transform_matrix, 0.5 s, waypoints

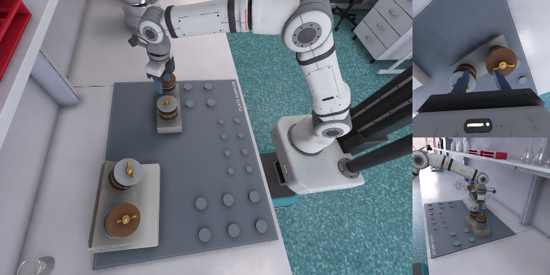R 658 -208 170, 0 -1 -100, -44 -90 1, 56. Base. Camera 618 296 710, -15 -44 -89, -99 13 10
matrix: 0.899 -0.438 0.002 0.658 -0.437 -0.899 -0.012 -0.208 0.007 0.010 -1.000 0.170; gripper: 0.056
base: 0.000 0.000 0.000

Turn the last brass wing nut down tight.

matrix: 0.919 -0.395 -0.001 0.684 -0.395 -0.919 -0.011 -0.238 0.003 0.011 -1.000 0.169
